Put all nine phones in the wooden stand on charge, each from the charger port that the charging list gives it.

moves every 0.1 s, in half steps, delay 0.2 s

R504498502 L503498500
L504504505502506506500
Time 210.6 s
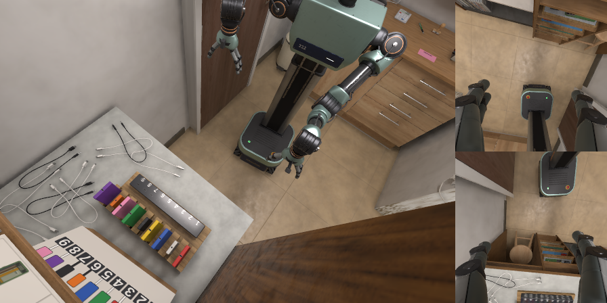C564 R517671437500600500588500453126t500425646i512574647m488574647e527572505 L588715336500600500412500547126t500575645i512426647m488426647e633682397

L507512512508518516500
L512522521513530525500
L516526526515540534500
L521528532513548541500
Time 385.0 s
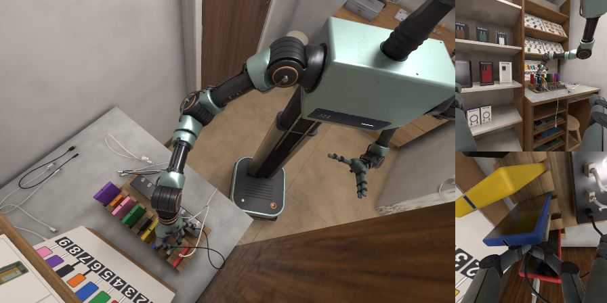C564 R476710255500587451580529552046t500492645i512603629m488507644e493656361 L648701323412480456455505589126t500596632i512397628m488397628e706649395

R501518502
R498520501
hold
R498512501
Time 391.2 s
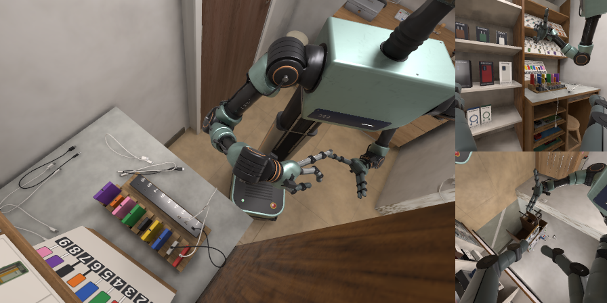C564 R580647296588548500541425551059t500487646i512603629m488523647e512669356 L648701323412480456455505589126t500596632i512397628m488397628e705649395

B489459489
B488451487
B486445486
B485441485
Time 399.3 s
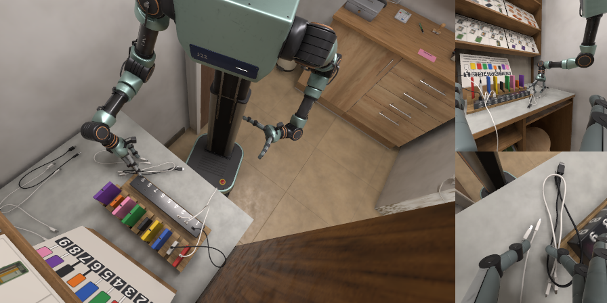C564 R425736346539592499530486406059t500491646i512602630m488531647e431674421 L549701364406480473471505596126t500596632i512397628m488397628e619649424

hold
Rm500495500
hold
hold
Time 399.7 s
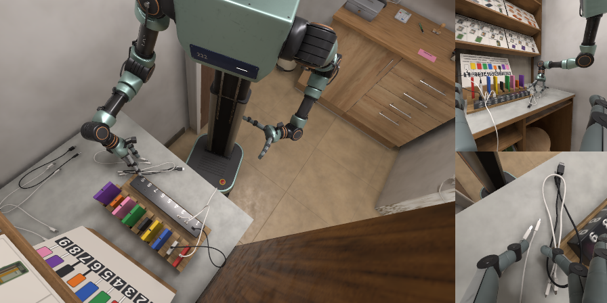C564 R425736346539592499530486406057t500488646i512602630m488522647e431674421 L549701364406480473471505596126t500596632i512397628m488397628e619649424

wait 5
R497488503501496492500
R492478506502492483500
R483482511500490469500
R476492512497492459500
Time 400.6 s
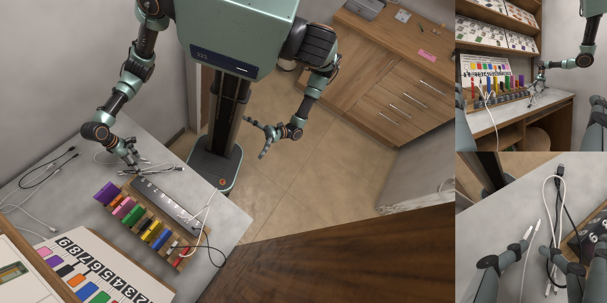C564 R425735347541591499531485406056t500488646i512602630m488519647e430673420 L549701364406480473471505596126t500596632i512397628m488397628e619649424

R473496512493498454500
R476500509491504458500
R489512506493504472500
R503524503495502488500
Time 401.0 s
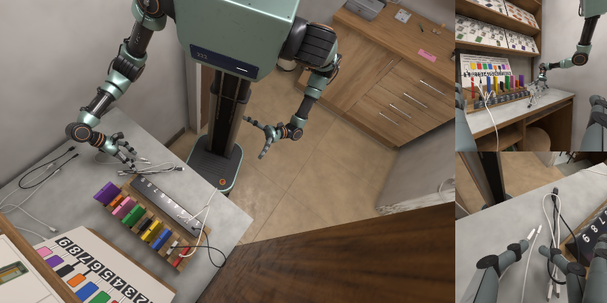C564 R421732349565576500530474408056t500488646i512602629m488519647e421669416 L549701364406480473471505596126t500596632i512397628m488397628e619649424

R508518501
hold
R501500502
hold
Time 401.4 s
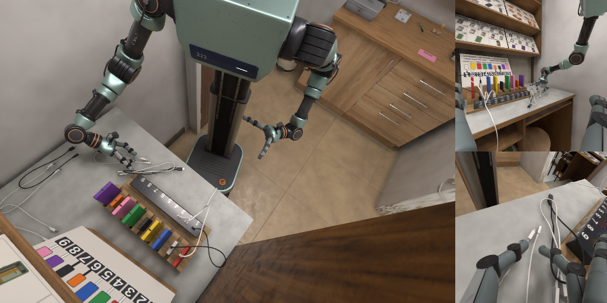C564 R421736349574567496524467409056t500488646i512602629m488519647e419668413 L549701364406480473471505596126t500596632i512397628m488397628e619649424

hold
hold
Rm500492500
hold
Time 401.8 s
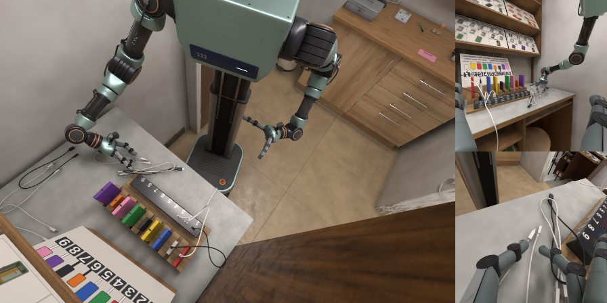C564 R421736349574567496524467409056t500488646i512602629m488519647e419668413 L549701364406480473471505596126t500596632i512397628m488397628e619649424

hold
hold
hold
hold
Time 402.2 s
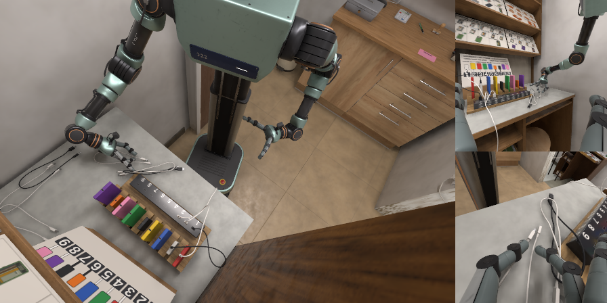C564 R421736349574567496524468409053t500488646i512602629m488513647e419668413 L549701364406480473471505596126t500596632i512397628m488397628e619649424

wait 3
R502512509
R506526516
R507528512502500499500
R508522504
R509516498
